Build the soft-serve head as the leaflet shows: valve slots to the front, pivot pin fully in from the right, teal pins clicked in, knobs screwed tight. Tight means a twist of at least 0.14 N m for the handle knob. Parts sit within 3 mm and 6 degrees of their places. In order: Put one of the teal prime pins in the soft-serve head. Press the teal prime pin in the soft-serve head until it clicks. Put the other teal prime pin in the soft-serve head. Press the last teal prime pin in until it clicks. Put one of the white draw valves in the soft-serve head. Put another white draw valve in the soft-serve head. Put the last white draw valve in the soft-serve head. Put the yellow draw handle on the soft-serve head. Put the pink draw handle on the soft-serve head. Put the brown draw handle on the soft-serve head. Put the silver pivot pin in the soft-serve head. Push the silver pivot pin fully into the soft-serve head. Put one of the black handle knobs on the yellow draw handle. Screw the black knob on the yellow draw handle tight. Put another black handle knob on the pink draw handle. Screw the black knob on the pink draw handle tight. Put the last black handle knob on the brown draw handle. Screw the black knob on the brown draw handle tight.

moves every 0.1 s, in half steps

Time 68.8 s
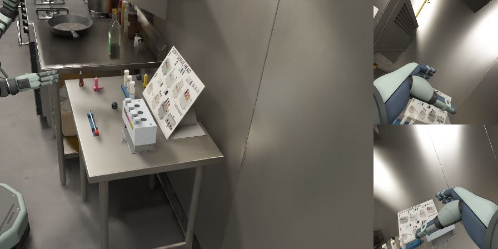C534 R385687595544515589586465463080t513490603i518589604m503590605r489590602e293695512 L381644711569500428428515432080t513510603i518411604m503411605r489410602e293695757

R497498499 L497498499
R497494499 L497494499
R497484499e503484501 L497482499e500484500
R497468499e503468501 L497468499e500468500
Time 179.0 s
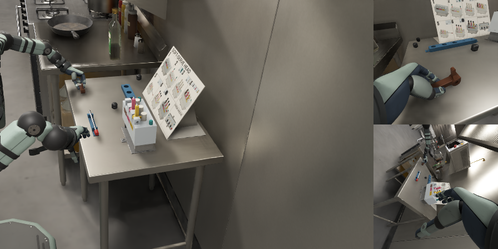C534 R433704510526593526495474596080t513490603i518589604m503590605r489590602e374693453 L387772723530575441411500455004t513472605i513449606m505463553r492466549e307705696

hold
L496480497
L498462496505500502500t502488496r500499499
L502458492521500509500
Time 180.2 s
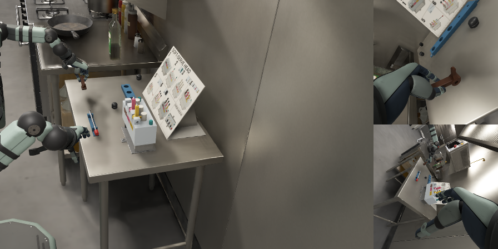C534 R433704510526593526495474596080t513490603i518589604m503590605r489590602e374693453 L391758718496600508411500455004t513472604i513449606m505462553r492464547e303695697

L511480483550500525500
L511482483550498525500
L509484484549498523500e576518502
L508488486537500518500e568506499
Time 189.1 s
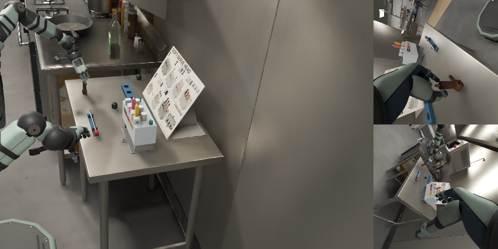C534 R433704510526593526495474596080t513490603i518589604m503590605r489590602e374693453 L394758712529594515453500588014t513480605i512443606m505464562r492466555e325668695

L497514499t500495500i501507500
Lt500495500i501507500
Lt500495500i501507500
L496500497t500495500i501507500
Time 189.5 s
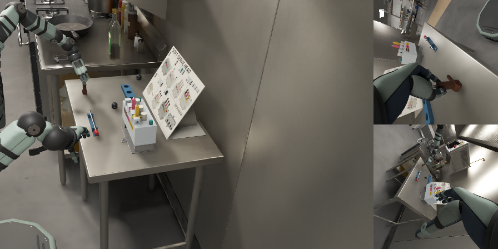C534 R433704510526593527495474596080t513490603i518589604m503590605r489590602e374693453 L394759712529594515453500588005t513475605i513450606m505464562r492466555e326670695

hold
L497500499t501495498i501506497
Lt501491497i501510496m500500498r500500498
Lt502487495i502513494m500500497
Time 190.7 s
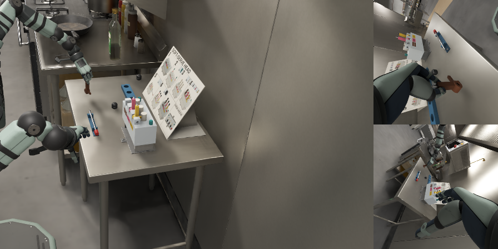C534 R433704510526593526495474596080t513490603i518589604m503590605r489590602e374693453 L402751700524595519436501577003t512474604i513452606m505463555r492466550e323663693

L555458408494456506500m500499498r500499498
L555458408495454503500
L555460408496454502500
L555460408498454501500
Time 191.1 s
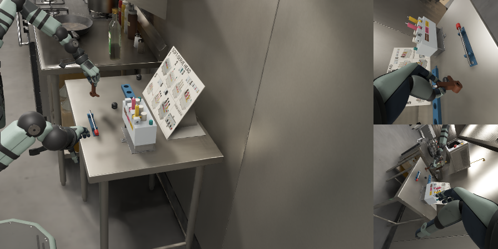C534 R433704510526593526495474596080t513490603i518589604m503590605r489590602e374693453 L414743681514596522414501552004t512474604i513452606m505462553r492465548e329655689

L555460408499454503500m500500499r500499499
L555460408501454502500e582452437
L555460408500454500500
L555460408502454499500
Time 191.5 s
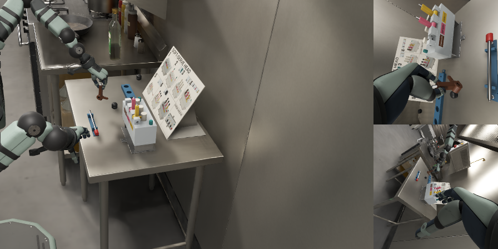C534 R433704510526593526495474596080t513490603i518589604m503590605r489590602e374693453 L426734662505597526402499520004t512474604i513452606m506462553r492464547e345644676

L555458408503454501500
L555458408504452500500
L553460409506452499500
L553462414506456499500
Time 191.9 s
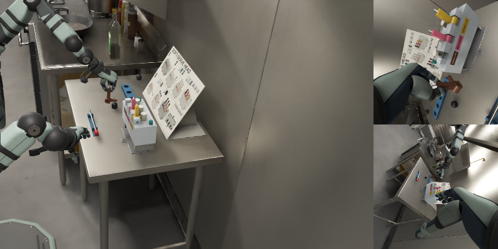C534 R433704510526593527495474596080t513490603i518589604m503590605r489590602e374693453 L438726642495595530401499487004t512474604i513452606m506462553r492464547e363637649

L548464421506460499500
L536472437505468497500
L524480457504476498500
L509490479
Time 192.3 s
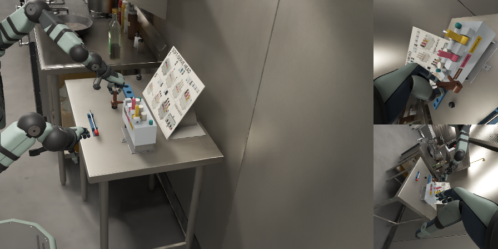C534 R433704510526593527495474596080t513490603i518589604m503590605r489590602e374693453 L446721630489594531406500466004t512474604i513452606m506462553r492464547e372640628

L500496496
hold
hold
Lt503487496r500499500
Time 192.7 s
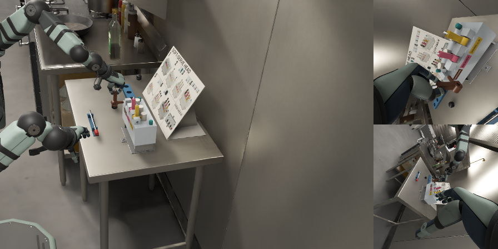C534 R433704510526593527495474596080t513490603i518589604m503590605r489590602e374693453 L446721630489594531406500466004t512474604i513452606m506462553r492464547e372640627

L498498501
hold
hold
Lt501488497i502513495
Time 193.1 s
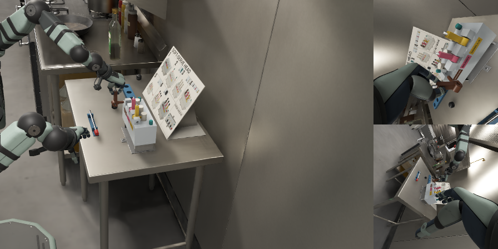C534 R433704510526593527495474596080t513490603i518589604m503590605r489590602e374693453 L446721630489594531406500466004t513474604i513452606m506462553r492463547e372640627

hold
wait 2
L496498502
hold
L495498503
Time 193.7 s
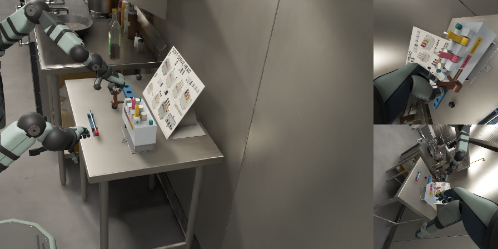C534 R433704510526593527495474596080t513490603i518589604m503590605r489590602e374693453 L446721630489594531406500466004t513474605i513453606m506462553r492463547e372640627

hold
hold
hold
L510504506
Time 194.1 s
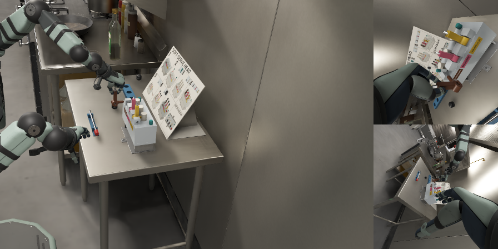C534 R433704510526593527495474596080t513490603i518589604m503590605r489590602e374693453 L446720630489594531406500466004t513474605i513453606m506462553r492463547e372640627

L524508510498502501500
L532510512498504501500
L533510514498504501500
L528506514
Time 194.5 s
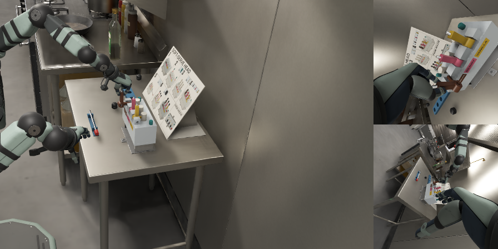C534 R433704510526593527495474596080t513490603i518589604m503590605r489590602e374693453 L452723632489595530405499468004t513474605i513453606m506462553r492463547e375644627

L525502512
L521500509
L520500507
L519500510
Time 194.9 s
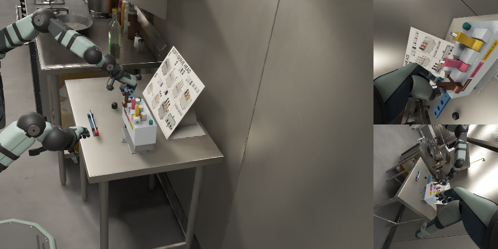C534 R433704510526593527495474596080t513490603i518589604m503590605r489590602e374693453 L458723634489595530405499468004t513474605i513453606m506462553r492463547e378648626

L518500508
L513500507
L507502505
L502502504
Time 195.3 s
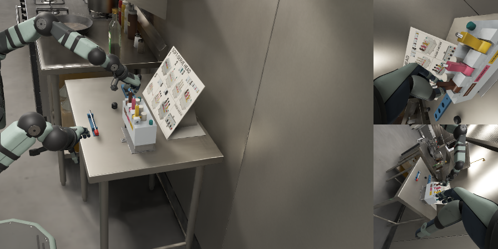C534 R433704510526593527495474596080t513490603i518589604m503590605r489590602e374693453 L461724636489595530405499468004t513474605i513453606m506462553r492463547e380651625

hold
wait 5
Rm500499500
Ri498500500m500487500r500493501
Ri497500500m500460488r500468497
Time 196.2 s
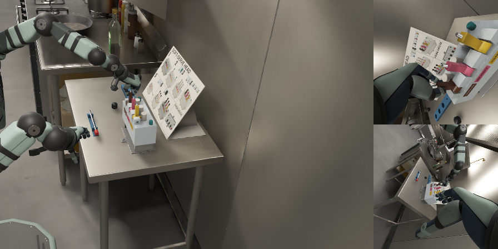C534 R433704510526593527495474596080t513490603i517589604m503587605r489589602e374693453 L461724636489595530405499468004t513474605i513453606m506462553r492463547e380651625

Ri496500500m501453471r501447476
Ri497500500m502463460r502453458
Ri498500500m502483468r502475461
Rr501494477
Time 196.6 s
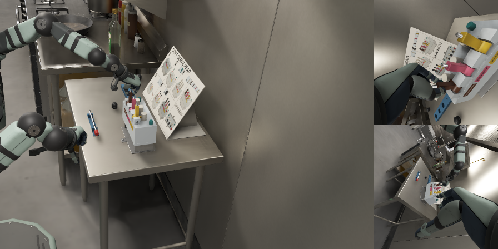C534 R433704510526593527495474596061t513490603i513589604m505538568r491534566e374693453 L461724636489595530405499468004t513474605i513453606m506462553r492463547e380651625

hold
Rr500500495
R507498505500502500500t500503501i500497501m500500499r500500496 Lt501494498i501506498
R525498512501506502500t500506501i500493501 Lt499500500i500501500
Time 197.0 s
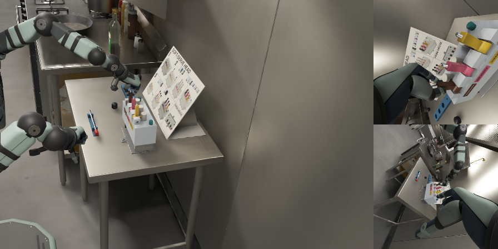C534 R434704510526593527496474596060t513490603i513588604m505537563r492534557e374693453 L461724636489595530405499468004t513474605i513453606m506462553r492463547e380651625

R545498528504512503500t500510501i500490501 Lt500501500i500499500
R560498547505518504500t500511500i500490500 L499498503
R552500570506520506500t500511500i500490500 Lt500501500i500499500
R526500593507522505500t500511500i500490500 L496498502i500499500
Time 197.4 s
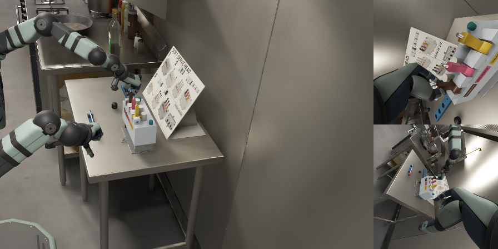C534 R445704519526593526508471595041t513502604i513576605m505537562r492533556e380689455 L462724636489595530405499468007t512476605i513451606m506462553r492463547e380651625

R501500606507522505500t500511500i500489500 L494496501t500505500i499495500m500500501
R488500611509522504500t500503500i500499500 L494490501t500508499i499490499m500500502r500501504
R485500613509522504500t500511499i500489499m500500499r500501499 L496474502t500510499i499488499m500501506
R485502613508522507500t500499500i500499500m499500500 L498452501t501510500i500487500m500501504r500501504
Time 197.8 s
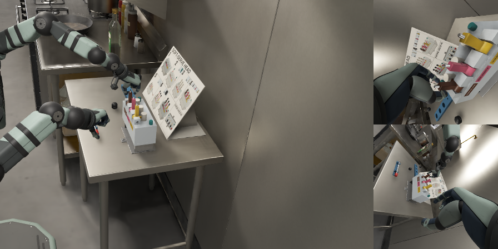C534 R445705542526593527524466591028t513511604i513568605m505537562r492534556e385686457 L461722636489595530405499468017t512483604i512443605m506463555r492464550e379650625

R486502612508522507500t500502500i500495500m499500500 L482440510497506499500t500508500i500490500m500502504r500501504
R485502611507522505500t500502500m500500501r500500501 L455440527495516498500m500500505r500501504e453440560
R484500612507520505500t501517497i501483497m501500499r500500499e574462555 L427450545491524496500t500501500i500497500
R483500614507520505500t500501500i499500500m501500500r500500501 L407466555488530495500r500501502
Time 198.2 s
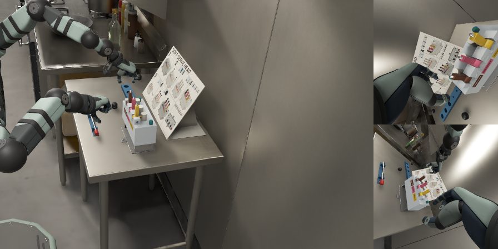C534 R442706565525592528540463584019t513517604i513561605m505537562r492534555e399678467 L454710640493596528403500478029t512490604i512433605m506464561r492466554e369638636

R485502613507522505500t500502500i500498500 L398482559488536495500
R487506610507522505500t499494501i499508501 L397492557488538495500
R484522600507522505500 L398496556490536494500
R478544589507522505500 L398498556492536493500
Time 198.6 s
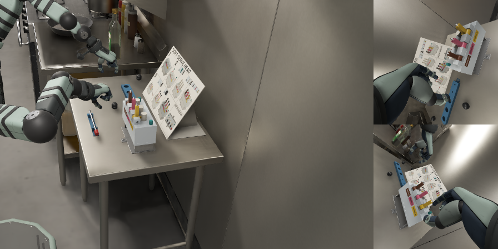C534 R439708589525592529554461575019t513517604i513562605m506537562r492534556e414667487 L433708652505598521400504504029t512489604i512433606m506463562r492466555e345632662

R474562581507522505500 L397498557493536492500
R471572575508522507500e547506623 L397498557493536492500e369560602
R471578571508522507500e539518629 L397498557493536492500e369598602
R471580568507520505500e527524636 L398500559496536493500e373636593
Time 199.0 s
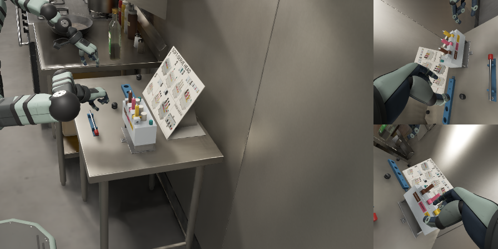C534 R434721603525592530566461564021t512516604i512563605m506537562r492534556e424667514 L414707662515598515404510527029t513489604i512433606m506463562r492466555e315645684

R472578566507520505500e514528638 L401500557496536493500e390662574
R472574561506520506500e502536636 L405500552498536492500e419674551
R472574561506520506500e487538635 L405498552500534491500
R472578561508520507500e469526638 L401500552500534491500
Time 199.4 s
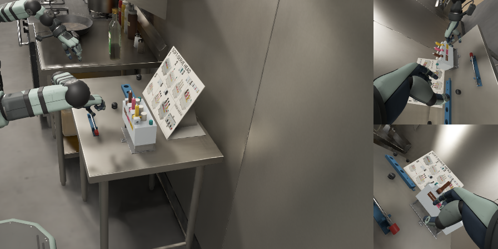C534 R428740620525592530578462551021t512516604i512563605m506537562r492534556e424674543 L392707675527596506418519554029t513489604i512432606m506463562r492466555e296681695

R474570557507520505500e456516627 L408498548500532491500e471600493
R480550543506514503500e460514593 L427500538501524493500e478552489
R484538529504510503500 L444498526501516497500e484524491
R489532522504510503500 L454496521501514497500e483506494
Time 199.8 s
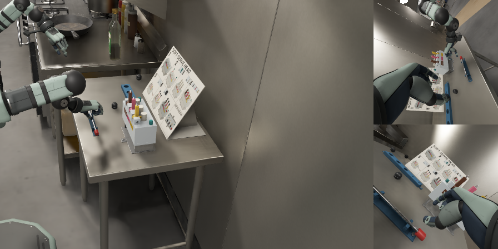C534 R423752630526591531584463540021t512516604i512563605m506537562r492534556e417678563 L376708684534594501431525568029t513489604i512432606m506463562r492466555e291697694

R489532522504510503500 L458498519501514497500e476492493
R488532525504508503500 L459500520501514497500e470480491
R487528526504508503500 L460498519500514496500e473478492
R492516514 L474498512e482482496
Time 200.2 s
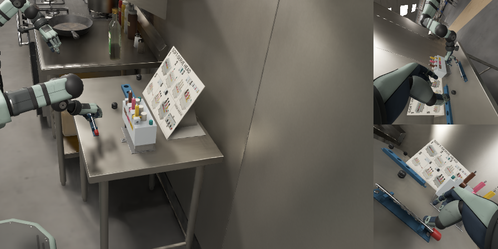C534 R421759636526591532587464533021t512516604i512563605m506537562r492534556e412685570 L367708688537593497439527575029t513489604i512432606m506463562r492466555e285695691

L490498503500504500500
R500500496 L500498496
hold
hold
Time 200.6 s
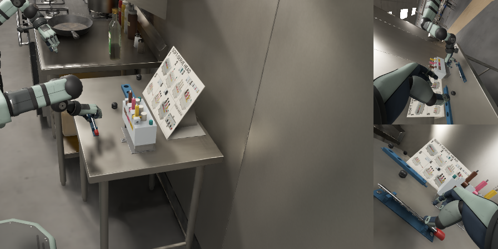C534 R421760636526591532587464533021t512516604i512563605m506537562r492534556e412686571 L366707689537593497441527576029t513489604i512432606m506463562r492466555e285694691

hold
hold
hold
hold
hold
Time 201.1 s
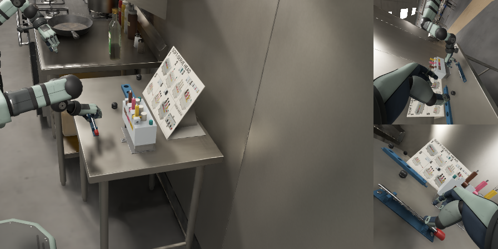C534 R421760636526591532587464533021t512516604i512563605m506537562r492534556e412686571 L366708689537593497441527576029t513489604i512432606m506463562r492466555e285694691

hold
L500498496
R500498496 L501498493
hold
R500498496
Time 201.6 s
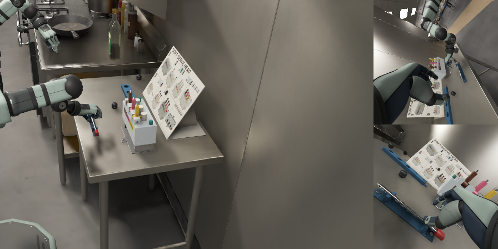C534 R421760636526591532587464533021t512516604i512563605m506537562r492534556e412686570 L367708688537593497441527576029t513489604i512432606m506463562r492466555e285694691

L498498496
hold
R496502497t500503500i500498500
R494512497t500505500i500496500
R491522496
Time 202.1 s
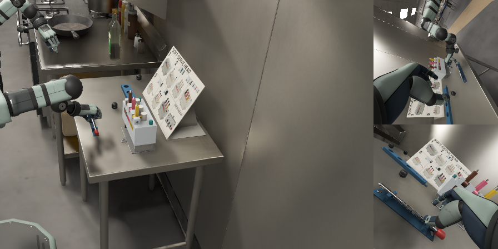C534 R421761636526591532587464533018t513518604i513561605m506537562r492534556e412687571 L367707688537593497441527576029t513489604i512432606m506463562r492466555e285694691

R491528496t500504500i500496500
R494530497t500503500i500496500
R496526497t500501500i500497500
R498520496t501512497i502488497m500500499r500500499
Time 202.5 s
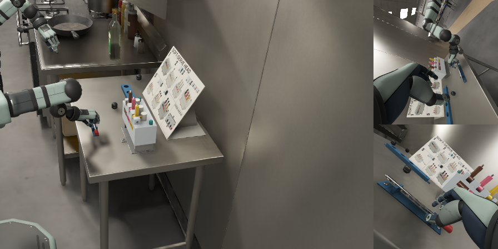C534 R420767636526591532587464533012t513522604i513557605m506537562r492534556e411691572 L367708688537593497441527576029t513489604i512432606m506463562r492466555e285694691

Rt500501500i500499500m499500500
R498502496t501507498i501494498
Rt500495502i499505502m500500501r500499500
Rt500503500i500497500
R499498498t499497501i499503501
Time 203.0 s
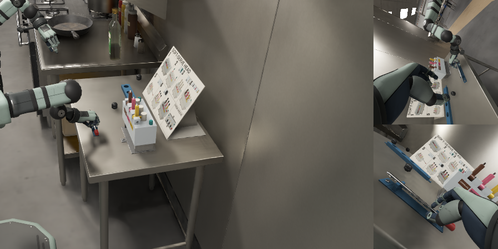C534 R420769636526591532587464533005t513527604i513552605m505537562r492533555e411691572 L367707688537593497441527576029t513489604i512432606m506463562r492466555e285694691

Rt500502500i500498500
Rt500503501i500498501
hold
Rt499504500i500496500
Rt500506500i501494500
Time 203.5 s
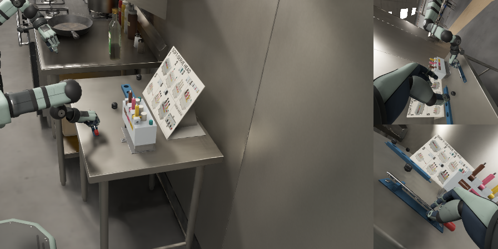C534 R420769636526591532587464533001t513530605i513550606m505537563r492533555e411691572 L367708688537593497441527576029t513489604i512432606m506463562r492466555e285694691

Ri501494500
Rt500501500i500496500
Rt500505498i500495498m500500499
Rt501509496i502491496m500500497r500500498
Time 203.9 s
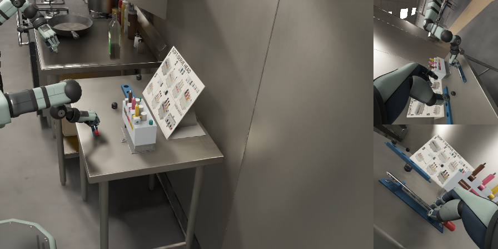C534 R420769636526591532587464533000t513531605i513548606m505537563r492533555e411691572 L367707688537593497441527576029t513489604i512432606m506463562r492466555e285694691

Rt501511495i502490495
Rt501512496i502489496m500500497r500500497
Rm500500497
Rr500500498
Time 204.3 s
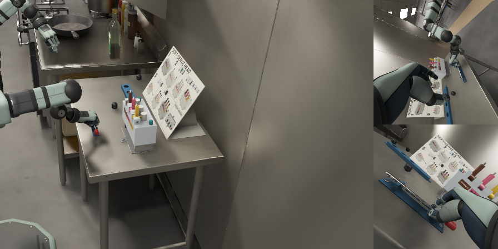C534 R420769636526591532587464533000t513532604i514546605m506537559r492533552e411691572 L367708688537593497441527576029t513489604i512432606m506463562r492466555e285694691

Rm500500497r500500498
Rr500499499
Rr500499499
Rr500499499
hold
Rr500499499
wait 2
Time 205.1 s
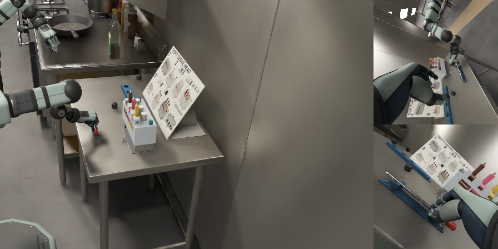C534 R420769636526591532587464533000t513532604i514546605m506537556r492532550e411691572 L367708688537593497441527576029t513489604i512432606m506463562r492466555e285694691

hold
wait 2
R503482489
R509466479
R525460454
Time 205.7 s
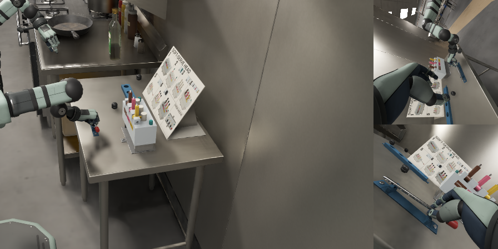C534 R421765633526591532587464533000t512532604i514546605m506537556r492532550e412689570 L367708688537593497441527576029t513489604i512432606m506463562r492466555e285694691

R542464431
R552464417
R552464412498500501500
R552464412
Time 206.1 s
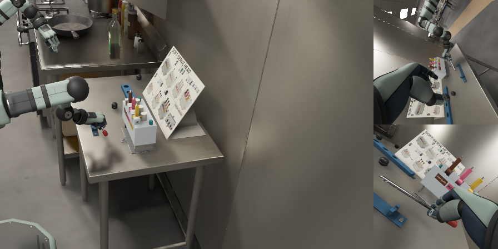C534 R433757616525591531587464533000t512533604i514546605m506537556r492532550e421678555 L367707688537593497441527576029t513489604i512432606m506463562r492466555e285694691

R552464412e525444388
R554464411501500502500
R554464411
R552462412
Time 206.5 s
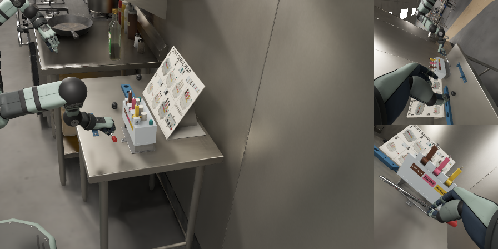C534 R445750598525592531588465533000t512533604i514546605m506537556r492532550e424666531 L367707688537593497441527576029t513489604i512432606m506463562r492466555e285694691

R552462412
R556464415
R557464416e471490386
R562464418e467500395
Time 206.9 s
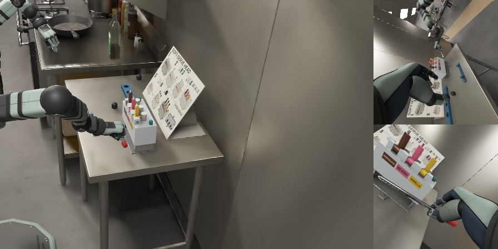C534 R457742580525592531588465533000t512533604i514546605m506537556r492532550e419660505 L367707688537593497441527576029t513489604i512432606m506463562r492466555e284694691

R566466420e464502410
R570468423e468504429
R572468431499500503500e473504446
R580474454
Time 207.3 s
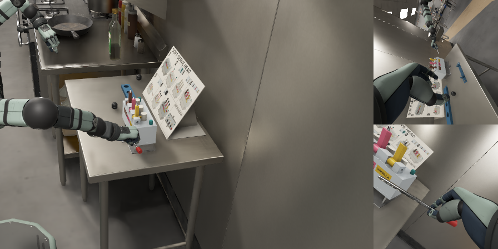C534 R473736565524592531588466533000t512533604i514545605m506537556r492532550e413661489 L367707688537593497441527576029t513489604i512432606m506463562r492466555e284694691

R584482479500500500500
R569490501
R547496511
R521496509
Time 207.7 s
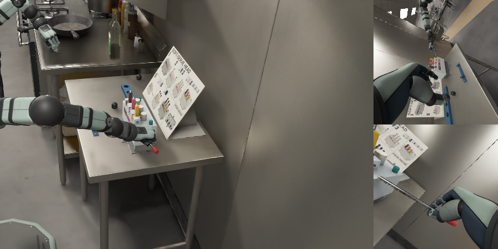C534 R485734565524592531588466533000t512533604i514545605m506537556r492532550e415661493 L367708688537593497440527576029t513489604i512432606m506463562r492466555e285694691

hold
hold
R498498496
hold
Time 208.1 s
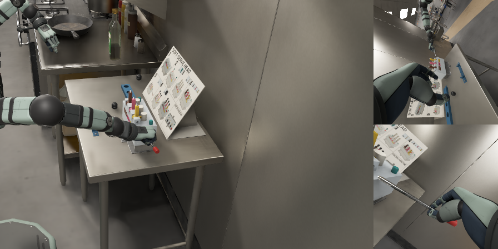C534 R486734566524592531588465533000t512533604i514545605m506537556r492532550e415661494 L367707688537593497441527576029t513489604i512432606m506463562r492466555e284694691

hold
hold
hold
hold
R494502501503504501500
